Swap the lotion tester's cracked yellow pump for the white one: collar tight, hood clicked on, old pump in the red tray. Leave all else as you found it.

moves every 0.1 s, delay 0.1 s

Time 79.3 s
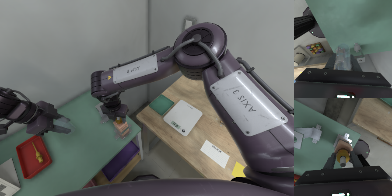C550 R463637323500600499599499489047e528532306 L418612302531594516455500589043e370556224

R501499498500447501500e498500499
R502499499500447500500e497502499
R502500499500446500500e496502499
R501499499500446500500e498503500
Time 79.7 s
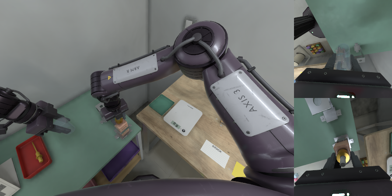C550 R463637323501600500575500566047e528532306 L418612302531594516455500589043e370556224

R501499499500450500460e498502500
R501499499500470500460
R501499499500490501460
hold
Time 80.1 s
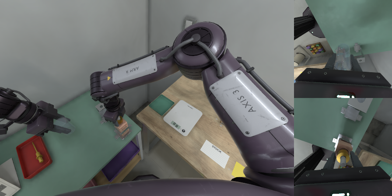C550 R463637323501600500527500596046e528532305 L418613302531594516455500589043e370556224

R502499499500500500460
hold
R501499499500504500500
R501500499500522500500
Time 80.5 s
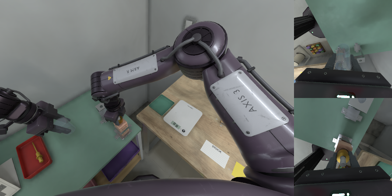C550 R463637323500600500527500596036e528532305 L418613302531594516455500589043e370557224

R501500499500542500500
R501500499500551500500
R501500499500553500500
R501500499500552500500
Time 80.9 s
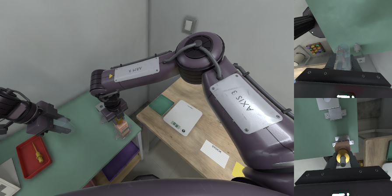C550 R463637323500600499579500562036e530537308 L418613302531594516455500589043e370557224

R501500499500552500500
R501500499500552500500e499510501
R501500499500552500500e496503499
R501500499500552499500e497502499
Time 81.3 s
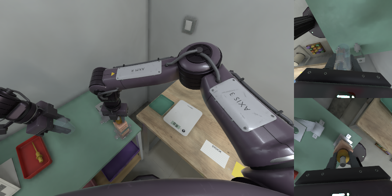C550 R463637323500600500599500487036e532543310 L418612302531594516455500589043e370556224

R501500499500552500500e498505500
R501500499500552500500e497500499
R501500499500553500500e497501499
R501500499500552500500e497501499
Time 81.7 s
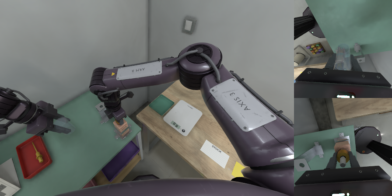C550 R463637323499600500559500420036e532543310 L418612303531594516455500589043e370556224

R501500499499550500500e497500499
R501500499499544500500e497500499
R501500499499537500500
R501500499500534500500e499503500
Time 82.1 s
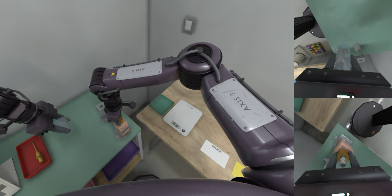C550 R463637323499600500493500400036e532543310 L418612303531594516455500589043e370556224

R502500499500531500500
R502500498500520500500e497500499
hold
R502499498500503500500
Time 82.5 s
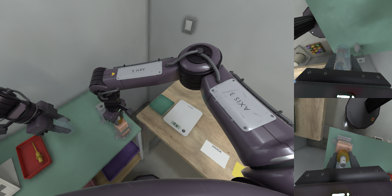C550 R463637323499600500460500408036e533544310 L418612302531594516455500589043e370556224

hold
R502499499500502500516
hold
hold
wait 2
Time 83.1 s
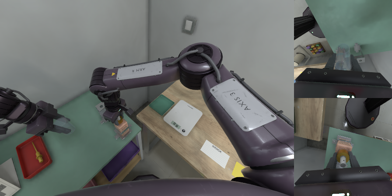C550 R463637323500600500459500409037e533543310 L418612302531594516455500589043e370557224

hold
R500497498 L503499500
R500486498 L511499503
R501472499e499477496 L522499507
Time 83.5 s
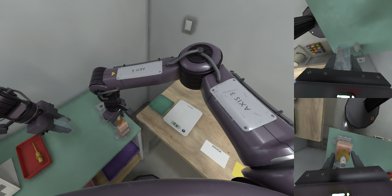C550 R463636322500600500458500409052e533543310 L419612303531594516454500589043e370556224

R504459502e500462492 L534499513
R508454506500500500528e503463491 L542499516
R520466518e511476496 L545498518
R530482530e516479497 L546498519
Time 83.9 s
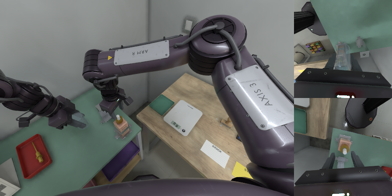C550 R465619325499600500458500409052e535530308 L434612310530594515455500589043e371543236

R535491536 L546499519
R536494537 L545499519e520477543
R536495537 L543498517e525478541
R535495536 L540499515e528477537
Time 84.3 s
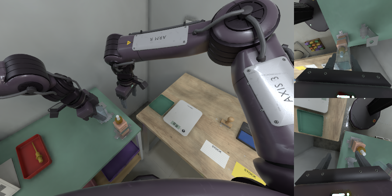C550 R480615341499600500458499409080e543523307 L453612318530594515455500589043e378528255

R534495534 L532506512
R532495532 L523513508
R526496526 L512518504
R518497518 L504519501
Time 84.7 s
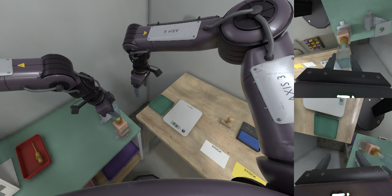C550 R494613357499600500458500409080e548523308 L465617323531594515455500589043e388522268

R511498509 L501515499
R506499504 L500509499
L501504499
R502499499
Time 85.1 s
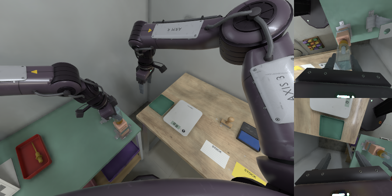C550 R498613361500600500458500409080e550524308 L465623323531594516454500589044e389524272

hold
hold
hold
L501508498
L501516498
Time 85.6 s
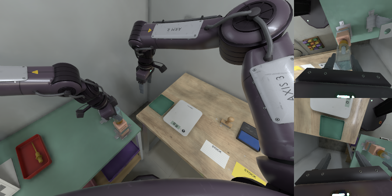C550 R498613361500600500458500409080e550524308 L465623323531594516455500589046e389525272

L500519499
L501516500e506504509
L501513499e507500508
L501510499e507499507
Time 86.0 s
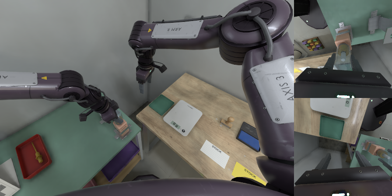C550 R498613361500600500458500409080e550524308 L465631323531594515455500589046e391527275

L501509498
L501507499
L501507499
hold
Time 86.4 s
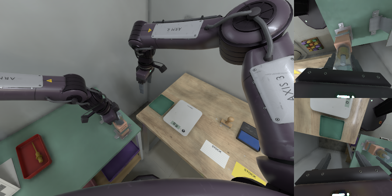C550 R498613362500600500458500409080e550524308 L465634324531594516455500589046e392527277

L501504498
L501502498
L501499498
L501497498
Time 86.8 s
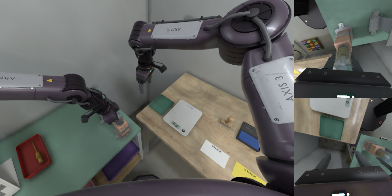C550 R498613362500600500458500409080e549524308 L465633324531594516455500589046e392526277

L501496498
hold
hold
L501496499500500500523
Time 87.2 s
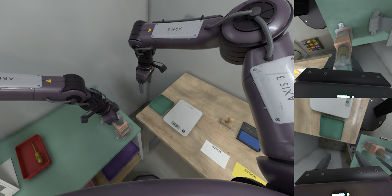C550 R498613361500600500458500409080e550523307 L465633323531594516455500589046e392526276

hold
hold
hold
hold
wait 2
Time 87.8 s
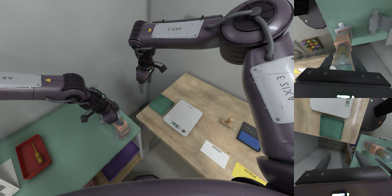C550 R498613361500600500458500409080e550523308 L465632323531594516455500589069e392526276

hold
L498493497
L495480495
L492467492500500500521
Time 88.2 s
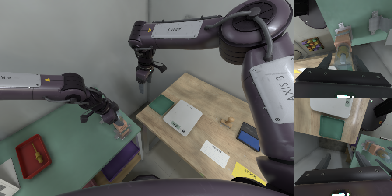C550 R498613361500600500458500409080e550524308 L465631323531594516455500589069e391525275

L490457489
L493453485
L499453480
L503458480
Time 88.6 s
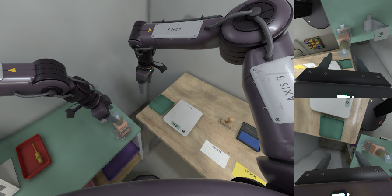C550 R498613361500600500458500409080e550524308 L461614319531594516455500589069e386519263

L504466482
L503475486
L502483491
L502491495
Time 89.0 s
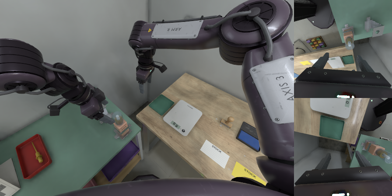C550 R498613362500600500458500409080e549524308 L461599312531594516454500589090e383516253

hold
hold
hold
hold
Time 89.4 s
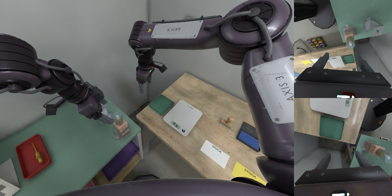C550 R498613362500600500458500409080e550524308 L462597310531594516455500589090e383515252

hold
hold
L501499499
hold
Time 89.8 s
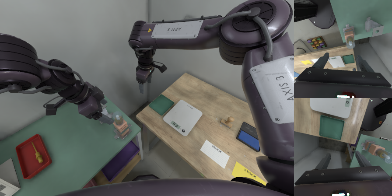C550 R498613362500600500458500409080e550524308 L462597310531594516455500589090e383515252

hold
hold
hold
hold
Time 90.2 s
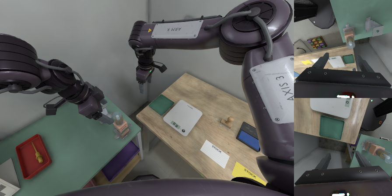C550 R498613362500600500458500409080e550524308 L462597311531594516455500589090e383515252

done
